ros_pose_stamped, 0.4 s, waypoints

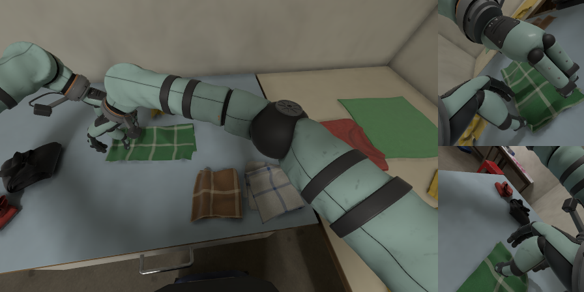R 516 233 173, 0 2 -100, -6 100 2, 43, tips 13 11 104, 18 67 105, 3 68 105. L 600 234 173, 0 -3 -100, -6 100 -3, 43, tips 12 -11 105, 18 -68 106, 4 -67 106. Base. Head -5 38. Camera 228 -5 566, 57 -7 -82, -8 -100 3
right_pose: {position: {x: 0.5159, y: 0.2334, z: 0.1732}, orientation: {x: 0.030, y: -0.999, z: -0.011, w: 0.002}}
right_gripper: {position: 0.0434}
right_thumb: {thumb_x: 0.0127, thumb_y: 0.0114, thumb_z: 0.1045}
right_index: {index_x: 0.0176, index_y: 0.0672, index_z: 0.1053}
right_middle: {middle_x: 0.0030, middle_y: 0.0678, middle_z: 0.1055}
left_pose: {position: {x: 0.5997, y: 0.2343, z: 0.1727}, orientation: {x: 0.029, y: -0.999, z: 0.013, w: 0.002}}
left_gripper: {position: 0.0435}
left_thumb: {thumb_x: 0.0123, thumb_y: -0.0113, thumb_z: 0.1048}
left_index: {index_x: 0.0179, index_y: -0.0676, index_z: 0.1056}
left_middle: {middle_x: 0.0036, middle_y: -0.0671, middle_z: 0.1055}
base: {forward: 0.0000, left: 0.0000, turn_left: 0.000}
head: {pan: -0.087, tilt: 0.664}

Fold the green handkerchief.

right_pose: {position: {x: 0.5161, y: 0.2338, z: 0.1710}, orientation: {x: 0.029, y: -1.000, z: -0.012, w: 0.001}}
right_thumb: {thumb_x: 0.0128, thumb_y: 0.0112, thumb_z: 0.1045}
right_index: {index_x: 0.0176, index_y: 0.0666, index_z: 0.1053}
right_middle: {middle_x: 0.0030, middle_y: 0.0671, middle_z: 0.1055}
left_pose: {position: {x: 0.5996, y: 0.2341, z: 0.1707}, orientation: {x: 0.029, y: -0.999, z: 0.013, w: 0.001}}
left_gripper: {position: 0.0441}
left_thumb: {thumb_x: 0.0125, thumb_y: -0.0116, thumb_z: 0.1047}
left_index: {index_x: 0.0178, index_y: -0.0680, index_z: 0.1056}
left_middle: {middle_x: 0.0037, middle_y: -0.0665, middle_z: 0.1055}
base: {forward: -0.0001, left: -0.0001, turn_left: 0.000}
